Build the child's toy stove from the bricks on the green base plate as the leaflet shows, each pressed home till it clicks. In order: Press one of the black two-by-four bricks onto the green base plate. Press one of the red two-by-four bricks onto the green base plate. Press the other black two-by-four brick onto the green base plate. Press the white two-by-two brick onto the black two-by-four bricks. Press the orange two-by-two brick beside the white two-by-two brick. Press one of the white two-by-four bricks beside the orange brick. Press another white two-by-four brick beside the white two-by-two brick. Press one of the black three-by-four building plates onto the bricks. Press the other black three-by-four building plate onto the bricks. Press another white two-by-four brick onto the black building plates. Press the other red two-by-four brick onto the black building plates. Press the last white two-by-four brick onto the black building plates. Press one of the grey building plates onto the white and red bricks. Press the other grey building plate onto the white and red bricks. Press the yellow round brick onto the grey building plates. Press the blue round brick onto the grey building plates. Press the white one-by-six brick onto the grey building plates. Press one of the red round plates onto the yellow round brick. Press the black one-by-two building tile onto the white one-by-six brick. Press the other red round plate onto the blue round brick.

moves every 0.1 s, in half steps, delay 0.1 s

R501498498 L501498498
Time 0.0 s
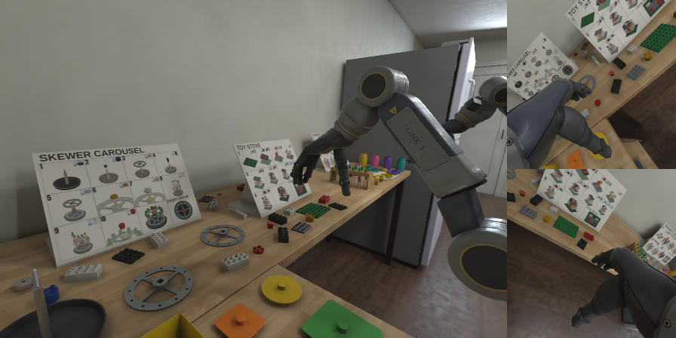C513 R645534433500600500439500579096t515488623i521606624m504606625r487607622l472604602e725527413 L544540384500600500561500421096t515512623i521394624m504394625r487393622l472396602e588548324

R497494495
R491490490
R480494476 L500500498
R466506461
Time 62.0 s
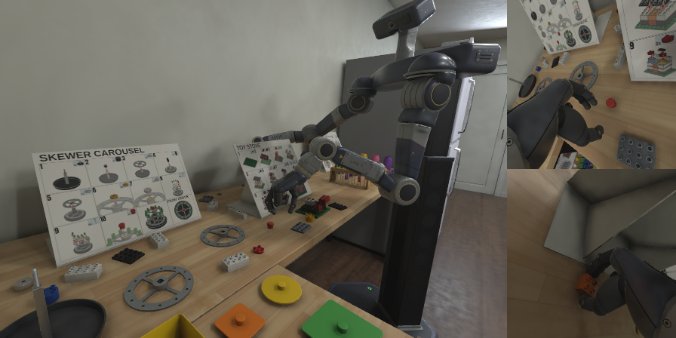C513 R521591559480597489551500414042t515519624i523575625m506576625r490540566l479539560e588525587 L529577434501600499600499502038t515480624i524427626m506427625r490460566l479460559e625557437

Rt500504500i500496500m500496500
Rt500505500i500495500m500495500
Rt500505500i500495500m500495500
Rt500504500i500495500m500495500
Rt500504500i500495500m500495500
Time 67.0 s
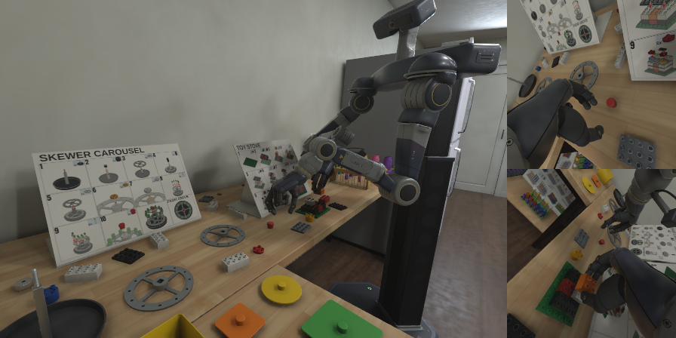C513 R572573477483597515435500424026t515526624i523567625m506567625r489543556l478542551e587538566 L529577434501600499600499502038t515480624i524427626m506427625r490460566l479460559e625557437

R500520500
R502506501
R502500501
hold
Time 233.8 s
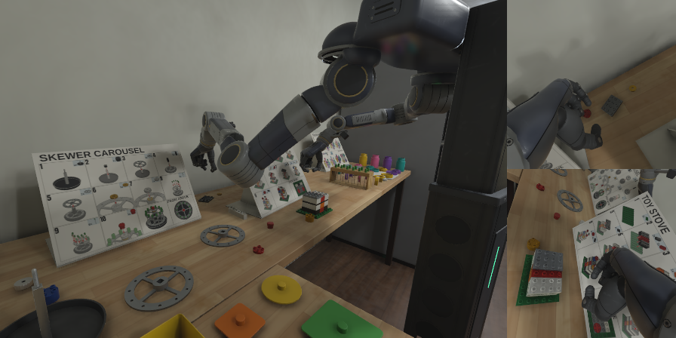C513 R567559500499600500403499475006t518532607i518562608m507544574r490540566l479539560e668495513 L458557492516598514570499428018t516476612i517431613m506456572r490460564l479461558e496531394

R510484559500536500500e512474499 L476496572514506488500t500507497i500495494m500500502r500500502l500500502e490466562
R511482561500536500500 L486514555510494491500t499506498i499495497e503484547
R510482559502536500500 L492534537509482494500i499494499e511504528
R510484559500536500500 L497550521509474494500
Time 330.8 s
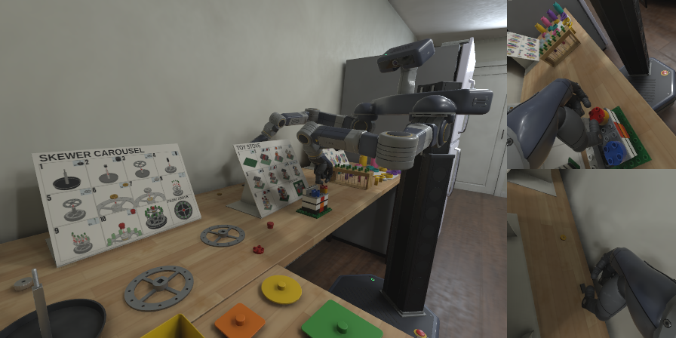C513 R508558556500600500400500493007t517531607i518563608m507544574r490540566l479539560e593499611 L577568484499600498428498430014t518473606i517433608m507457574r490460566l478461560e600521408

R494498510496516499500t500498499 L501478487500482500500e514486482
R492508510494522499500 L502484483500474500500e524496474
R489518513490528500500 L501492477500466500500e533502467
R487526515490530502500 L498496474502464500500e537502466
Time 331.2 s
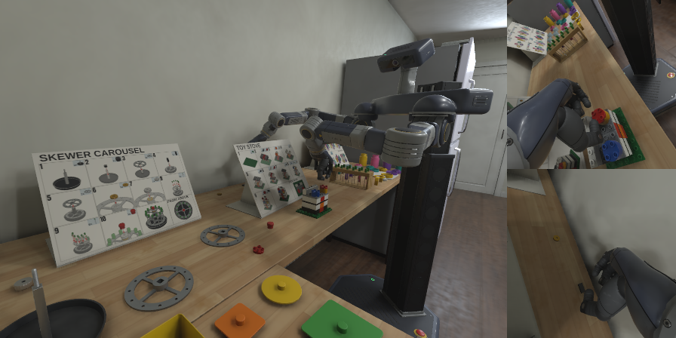C513 R507557557500600496400500505015t517526607i517568608m507544574r490540566l479539560e592499611 L577563481500600497438498422014t518473606i517433608m507457574r490460566l478461560e603519404

R486532518490532502500 L498500474502464500500e541504465
R486536518490532502500 L500504475500462500500e542502467
R486538518489532505500 L500506473500462500500
R484540518491532504500 L499506471500464500500
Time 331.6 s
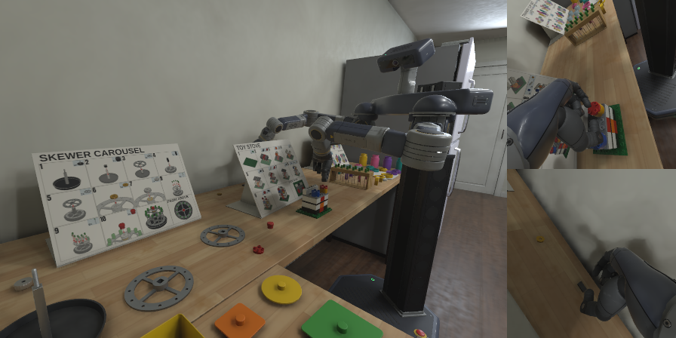C513 R503565561497599488404501529015t517526606i517568608m507544574r490540566l479539560e591503610 L576563475501600498463498407014t518473606i517433608m507457574r490460566l478461560e613519396

R484544518491532504500 L499506471500464500500
R486546518491532506500e489528488 L499508471500462502500
R486548518491532506500e486526485 L499510471500462502500
R488548517491528506500 L499510471500464500500
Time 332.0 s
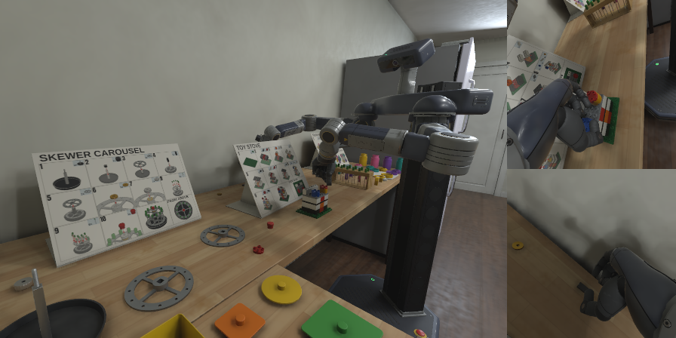C513 R499575565490598482414500551015t517526606i517568608m507544574r490540566l479539560e589509608 L575565469501600498491498400014t518473606i517433608m507457574r490460566l478461560e623521390

R489550515493524506500 L499510471502464500500e547498481
R492544510497518505500 L499510471500462502500
R497536505499512502500 L499510469500462502500
R500524502 L501512469500464500500
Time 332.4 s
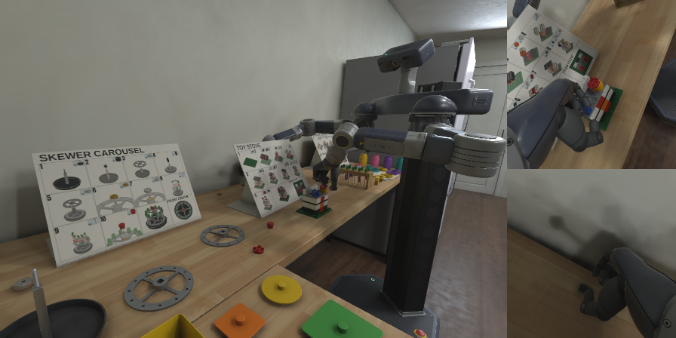C513 R495585568483596480425500566015t517526606i517568608m507544574r490540566l479539560e587516605 L575567462501600499520499402014t518473606i517433608m507457574r490460566l478461560e634521385

L501512471500464500500
R502500501500500502500 L499512471500464502500e537492493
L499514469500462502500e536492495
L499514471500462500500
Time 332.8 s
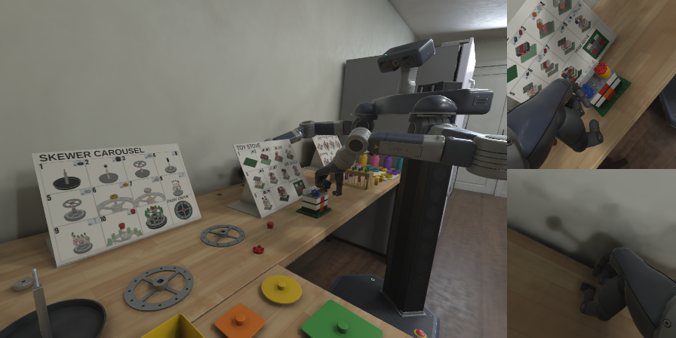C513 R495589568481596480427500568015t517526606i517568608m507544574r490540566l479539560e587518604 L574570456501600500547500412014t518473606i517433608m507457574r490460566l478461560e644520383

L499516471500464500500
L499516471500464502500
L500516475500466502500
L499514480498472500500e518492496
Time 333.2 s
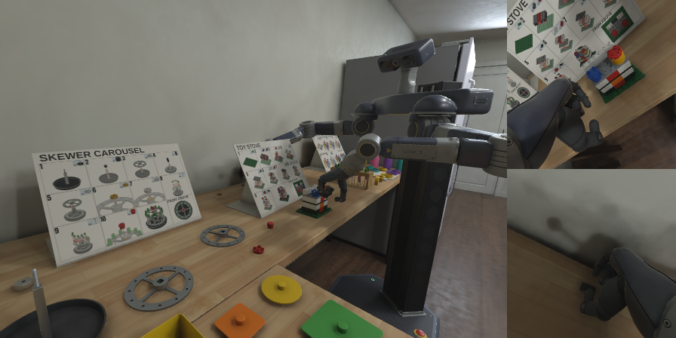C513 R495589568481596480427500568015t517526606i517568608m507544574r490540566l479539560e587518604 L574574449500600501570500429014t518473606i517433608m507457574r490460566l478461560e653520382

L501508485498480500500
L500504492500488500500
hold
hold
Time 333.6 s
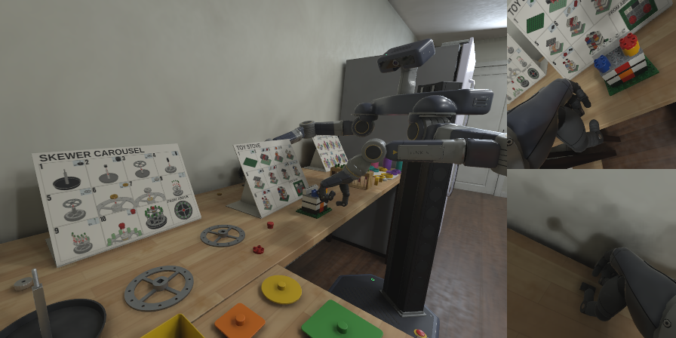C513 R495589568481596480427500568015t517526606i517568608m507544574r490540566l479539560e587518604 L573576445500600500581500442014t518473606i517433608m507457574r490460566l478461560e656520382

hold
R502506501
R502516501
R502524500
R502528500e496512491
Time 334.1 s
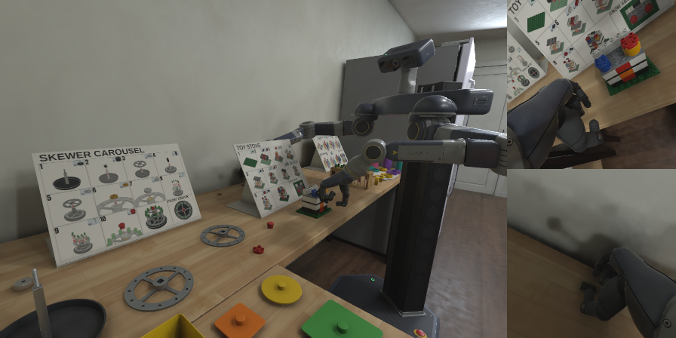C513 R495590568481596480427500568015t517526606i517568608m507544574r490540566l479539560e587519604 L573576445500600500581500442014t518473606i517433608m507457574r490460566l478461560e656520382

R500524502
R502518501
R502512501
hold
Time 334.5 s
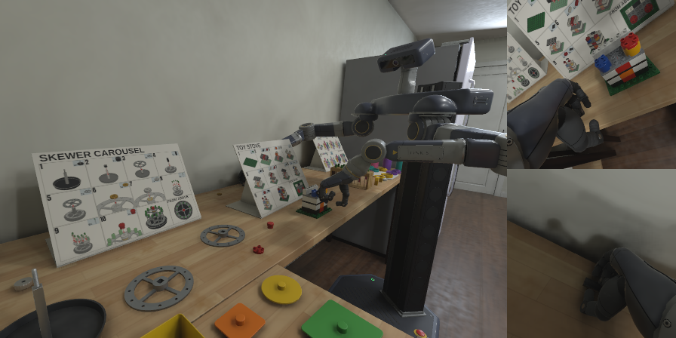C513 R495596568481596480427500568015t517526606i517568608m507544574r490540566l479539560e586522603 L573577445500600500581500442014t518473606i517433608m507457574r490460566l478461560e656520382

R502500500
Rt501504500i501496500
Rt501505500i501495500
Rt500504500
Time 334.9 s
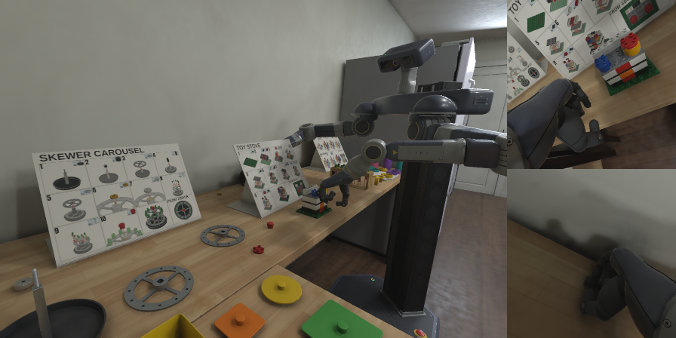C513 R495597568481596480427500568012t517528606i518566608m507544574r490540566l479539560e586522603 L573576445500600500581500442014t518473606i517433608m507457574r490460566l478461560e656520382

Rt500503500i500495500
Ri500495500
Rt500502500i501495500
Rt500503500i501495500
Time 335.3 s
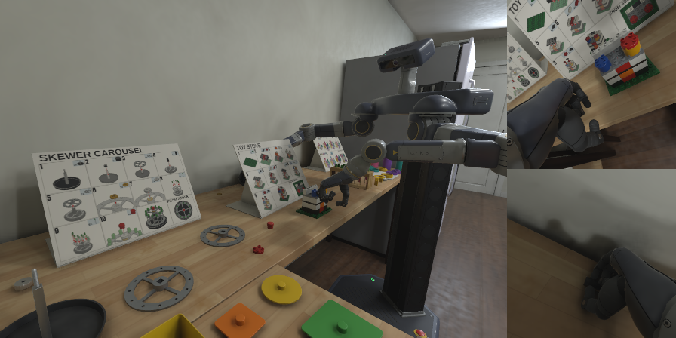C513 R495597568481596480427500568006t518532606i518560608m507544574r490540566l479539560e586522603 L573576445500600500581500442014t518473606i517433608m507457574r490460566l478461560e656520382

Rt500501499i500498498r500500499l500500499
Rt500504498i500496497m500500497r500500497l500500498
Rt501506496i501494495l501500497
Rm500500497r500500497
Rt500506497i501492497m500500497r500500497l501501497
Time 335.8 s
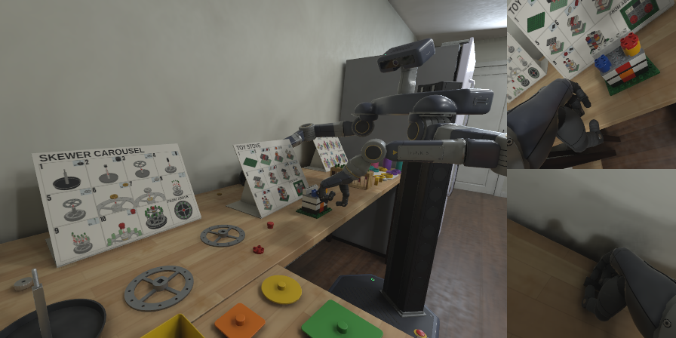C513 R495597568481596480427500568004t518533606i518559608m507544571r490540564l479539558e586522603 L573577445500600500581500442014t518473606i517433608m507457574r490460566l478461560e656520382

Rt499503498i501494498m500500497
Rt499502499i501495499m500500497r500500497l500500498
Rm500500497r500500497l500500498
Rm500500497
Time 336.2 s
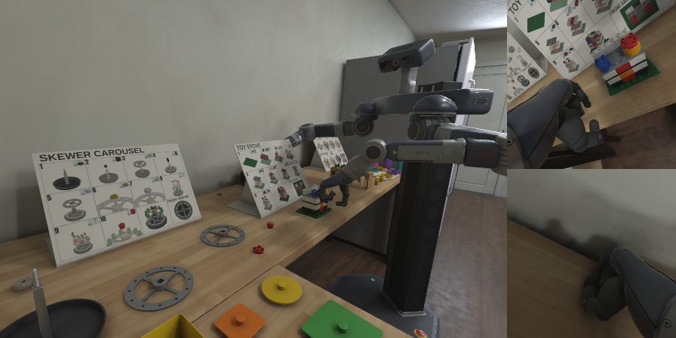C513 R495597568481596480427500568004t518533606i518559608m507544568r491540560l479539555e586522603 L573576445500600500581500442014t518473606i517433608m507457574r490460566l478461560e656520382

R502492501r499501499l500501499
R502482500
R502472500500496500500
R503464497500492500500r500502499l500501499
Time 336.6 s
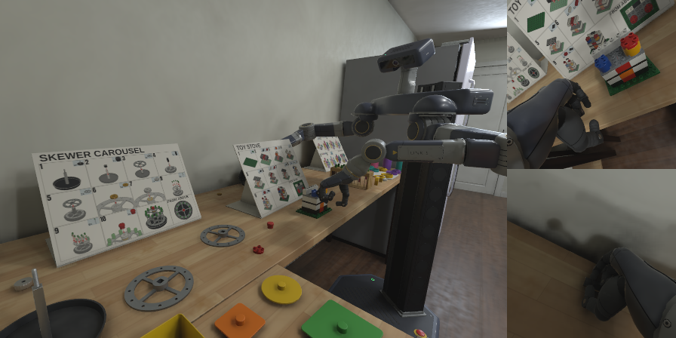C513 R495594568481596480427500568004t518533606i518559609m507544565r490541559l479540553e586522603 L573577446500600500581500442014t518473606i517433608m507457574r490460566l478461560e656520382

R506446490500484500500e505468513
R508430482500474500500e511458520
R509424477500466500500e513460521
R510424475500464500500e513466520
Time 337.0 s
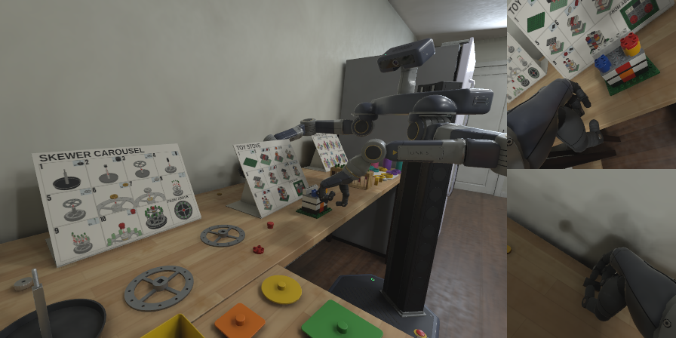C513 R496582565485596478417500556004t518533607i518559609m507544565r490542558l478541553e588515607 L573577445500600500581500442014t518473606i517433608m507457574r490460566l478461560e656520382

R510426475500464500500e514468515
R512430472498462500500e511470512
R514434474498462499500e513480513
R514434472500464500500t500503498i501495497e511486510
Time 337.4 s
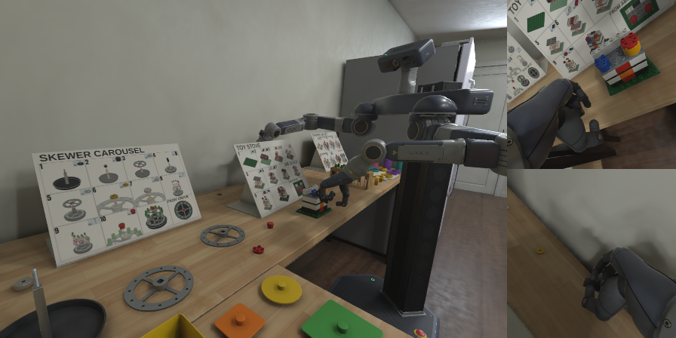C513 R499566559492596474405500530004t518533607i518559609m507544565r490542558l478541553e592507611 L573577445500600500581500442014t518473606i517433608m507457574r490460566l478461560e656520382

R514436472500464500500t500502498e502488501
R516440472500462500500e502494501
R516440472500462500500e497496497
R518444471500464500500e497498497
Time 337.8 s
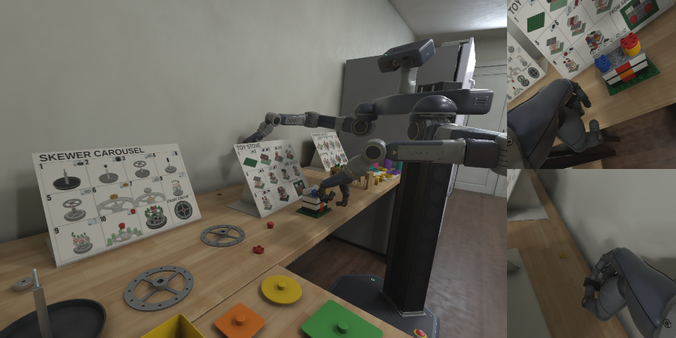C513 R502552552499596473400500502004t518533606i519559609m507544565r490542558l478541553e593504612 L573576445500600500581500442014t518473606i517433608m507457574r490460566l478461560e656520382

R521446468500464500500e494498493
R521448468500462500500e494496491
R523450468500462500500
R525452467500464500500
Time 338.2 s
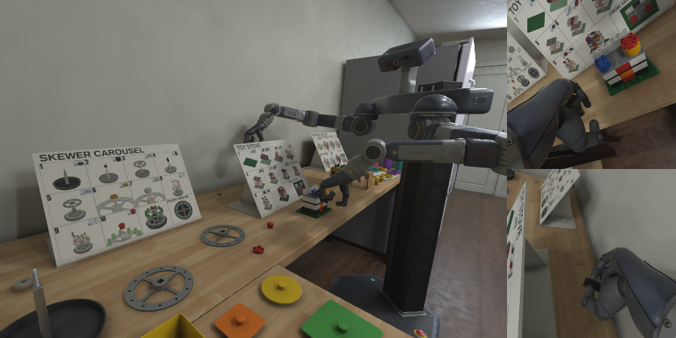C513 R506540545507596474404500473004t518533607i519559609m507544565r490542558l478541553e592503611 L573576446500600500581500442014t518473606i517433608m507457574r490460566l478461560e656519382

R528458464498464500500
R528462464498462500500
R530466464500462500500
R534470463500464500500e482492476
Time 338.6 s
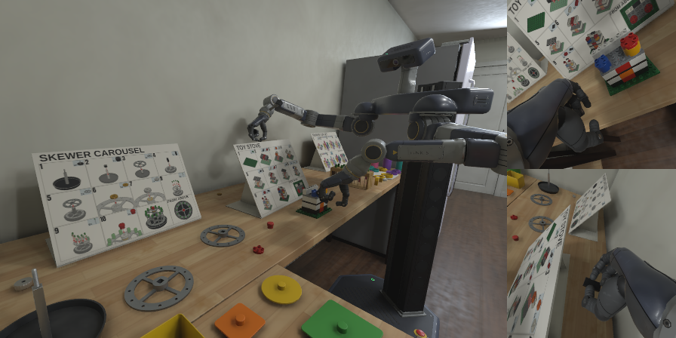C513 R513531537514596477415499447004t518533607i519559609m507544565r490542558l478541553e589503608 L573576446500600500581500442014t518473606i517433608m507457574r490460566l478461560e656519382

R536476462500464500500e484492477
R536482462500464500500
R538486462500464500500
R538494462500464500500
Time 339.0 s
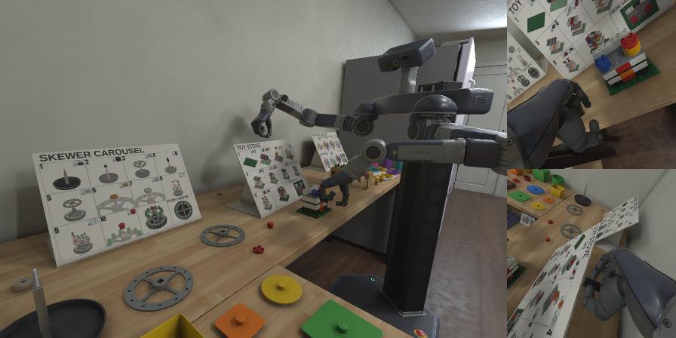C513 R520526529520596482433499426004t518533607i519559609m507544565r490542558l478541553e586502603 L573576445500600500581500442014t518473606i517433608m507457574r490460566l478461560e656519382

R540500460500464500500
R540504462500464500500
R540508462500464500500e483504471
R540512462500464498500
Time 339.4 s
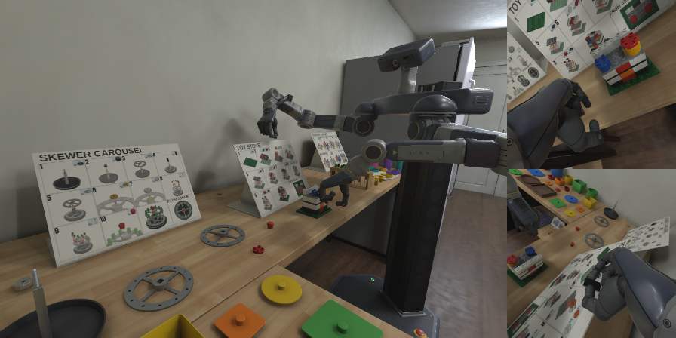C513 R529527520524596488457499410004t518533607i519559609m507544565r490542558l478541553e582504598 L573577445500600500581500442014t518473606i517433608m507457574r490460566l478461560e656519382

R541516464500462500500
R539520464498462500500
R539524464498464500500
R539526464500464500500
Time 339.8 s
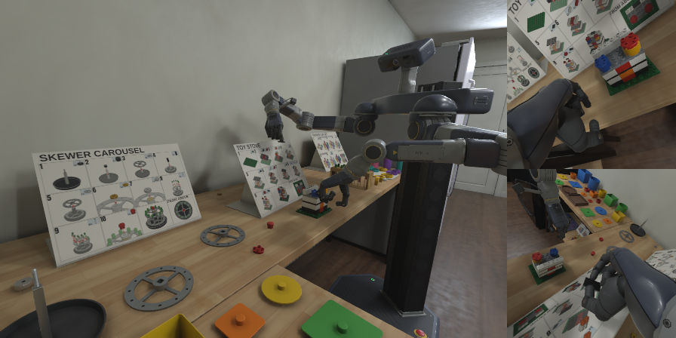C513 R538531512526596495485499401004t518533606i519559609m507544565r490542558l478541553e579507591 L573577445500600500581500442014t518473606i517433608m507457574r490460566l478461560e656519382

R541528464500464500500e484510461
R539530464500464500500
R539534466500464500500
R539536464500464500500
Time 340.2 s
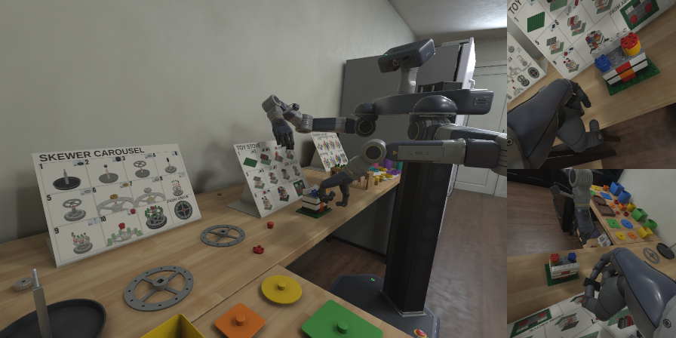C513 R546538504526596503513499401004t518533606i519559609m507544565r490542558l478541553e576510583 L573577445500600500581500442014t518473606i517433608m507457574r490460566l478461560e656520382

R537538466500464500500
R537540466500464500500
R537544466500464500500e492512450
R537544466500464500500
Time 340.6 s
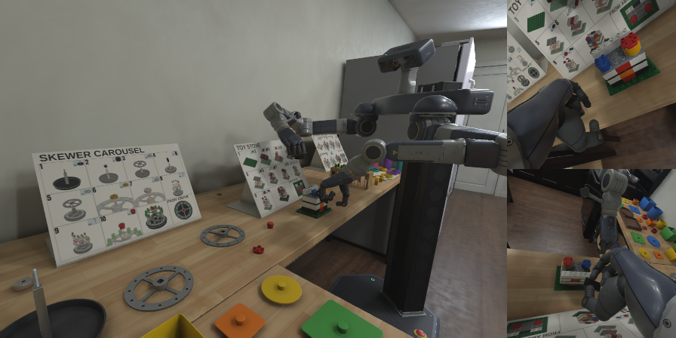C513 R554547496525596510540499408004t518533606i519559609m507544565r490542558l478541553e574515573 L573577445500600500581500442014t518473606i517433608m507457574r490460566l478461560e656520382

R539548466498464500500 L502500501
R538552468498464500500
R534556471500466500500
R531558474500470500500
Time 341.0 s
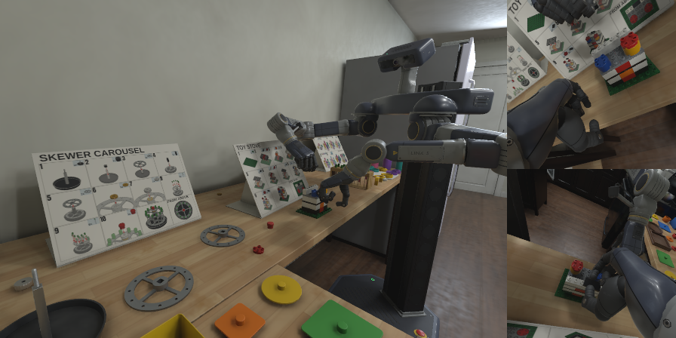C513 R562558488521596516564499423004t518533606i519559609m507544565r490542558l478541553e573519562 L573577445500600501581500442014t518473606i517433608m507457574r490460566l478461560e656519382

R522550482500478500500
R512536491500488500500
R506518499e500500490
hold
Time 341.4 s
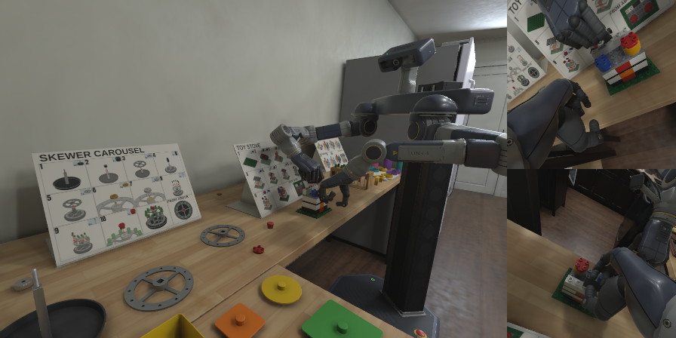C513 R565568484519596520574499433004t518533606i519559609m507544565r490542558l478541553e574524554 L573577445500600501581500442014t518473606i517433608m507457574r490460566l478461560e656519382

hold
R502498501
hold
hold
R502510501507506496500
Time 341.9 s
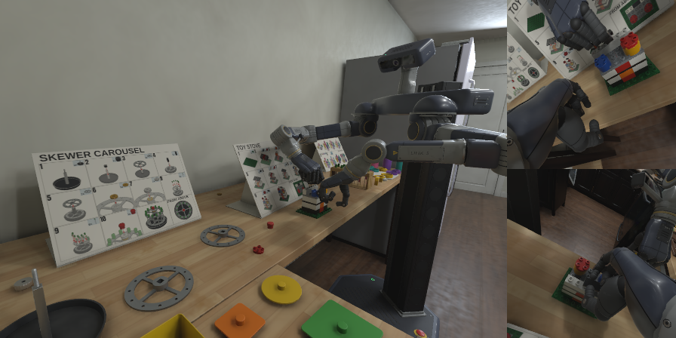C513 R566569484519596519574499433004t518533606i519559609m507544565r490542558l478541553e574523554 L573577445500600501581500442014t518473606i517433608m507457574r490460566l478461560e656520382

R500522502512510491500
R500518502509506494500
R502508501
R502506501t500502499
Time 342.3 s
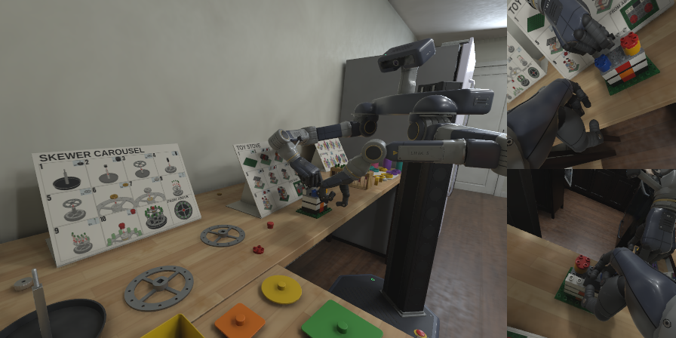C513 R565571485524594524571500430004t519533606i519559608m507544565r490542558l478541553e575524551 L573577445500600501581500442014t518473606i517433608m507457574r490460566l478461560e656520382

R503508503t500503499i501494497m500501499r500500499
R503512503t500504499i501493497m500501498l500500499
R503514503t500505498i501492496r500501498
R503510503t500506497l500501499
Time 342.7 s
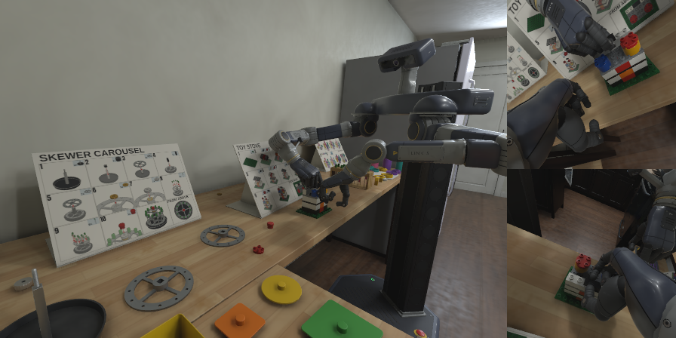C513 R566573484524594524571500430004t519533606i519558607m507545564r490542557l478541552e575525551 L574577445500600501581500442014t518473606i517433608m507457574r490460566l478461560e656520382

Rm500500499
hold
hold
R501504504
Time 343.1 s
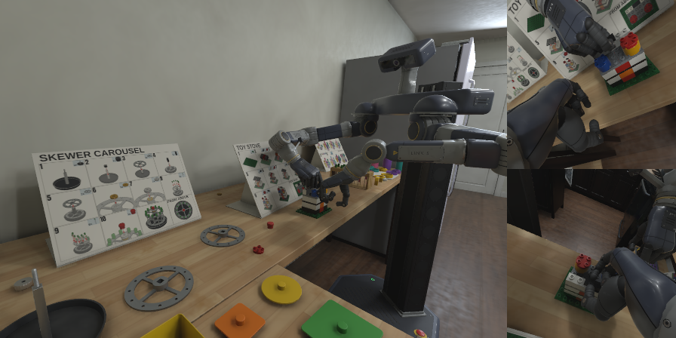C513 R566573484524594524571500430004t519533606i519558607m507545563r490543556l478542551e575525551 L574577445500600501581500442014t518473606i517433608m507457574r490460566l478461560e656520382

R502500501t500505498i501494498
Rt500502499i500498499
Rt500499500i500500499
Rt500497501i500502500
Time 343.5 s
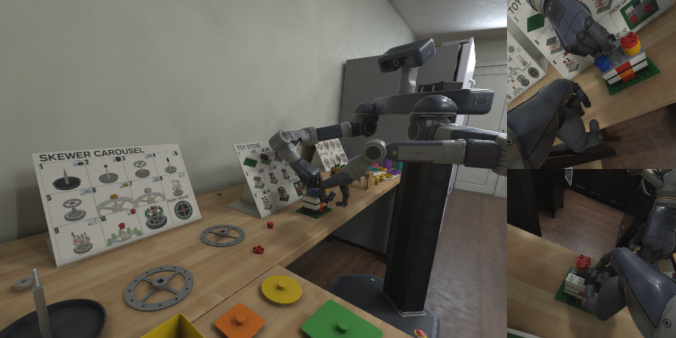C513 R566573484524594524571500430004t519533606i518559607m507545563r490543556l478542551e575525551 L573577445500600501581500442014t518473606i517433608m507457574r490460566l478461560e656520382

Rt500496501i500503500
Rt500495500i500504500
hold
Rt500497500
